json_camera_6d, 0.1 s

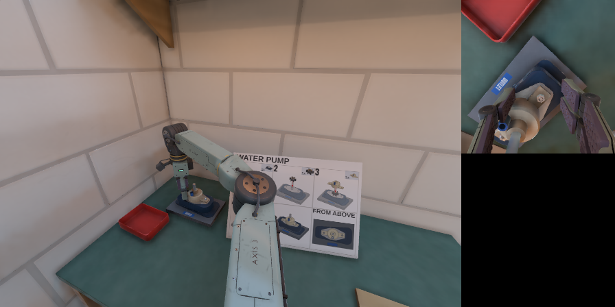R -193 151 728, 0 90 44, -32 -42 85, 63. Base. Camera 544, 0 -90 -44
{"arm": {"position": [-0.193, 0.151, 0.728], "rotation": [-0.949, 0.137, -0.285, -0.316, -0.416, 0.852], "gripper": 0.063}, "base": [0.000, 0.000, 0.000]}

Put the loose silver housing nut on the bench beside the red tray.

{"arm": {"position": [-0.194, 0.150, 0.732], "rotation": [-0.949, 0.139, -0.284, -0.316, -0.424, 0.849], "gripper": 0.023}, "base": [0.000, 0.000, 0.000]}
